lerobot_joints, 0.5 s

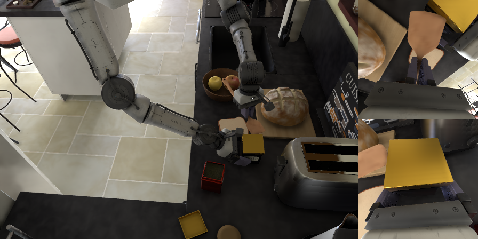R joints 29 11 -63 51 -27 1 -117, 570 -18 918, 66 57 -48, 65 -76 0, 94. L joints 29 16 -52 82 29 -82 -158, 497 79 993, 13 -6 -99, -41 -91 0, 10. Torso joints 644. Base. Camera 813 -528 1729, -49 42 -76, 69 72 -6
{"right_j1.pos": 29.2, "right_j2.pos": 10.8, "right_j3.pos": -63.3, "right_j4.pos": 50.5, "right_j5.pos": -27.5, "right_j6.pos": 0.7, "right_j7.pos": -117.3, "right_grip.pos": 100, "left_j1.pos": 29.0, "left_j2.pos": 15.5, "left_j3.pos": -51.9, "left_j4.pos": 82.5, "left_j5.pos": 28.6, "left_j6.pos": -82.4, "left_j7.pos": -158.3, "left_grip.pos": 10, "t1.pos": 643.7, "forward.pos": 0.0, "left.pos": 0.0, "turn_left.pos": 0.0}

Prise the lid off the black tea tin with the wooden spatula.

{"right_j1.pos": 30.6, "right_j2.pos": 27.1, "right_j3.pos": -75.0, "right_j4.pos": 77.5, "right_j5.pos": -20.3, "right_j6.pos": -13.6, "right_j7.pos": -113.0, "right_grip.pos": 100, "left_j1.pos": 31.0, "left_j2.pos": 12.6, "left_j3.pos": -52.4, "left_j4.pos": 77.9, "left_j5.pos": 28.5, "left_j6.pos": -81.5, "left_j7.pos": -158.7, "left_grip.pos": 0, "t1.pos": 643.8, "forward.pos": 0.2, "left.pos": -0.2, "turn_left.pos": 0.0}
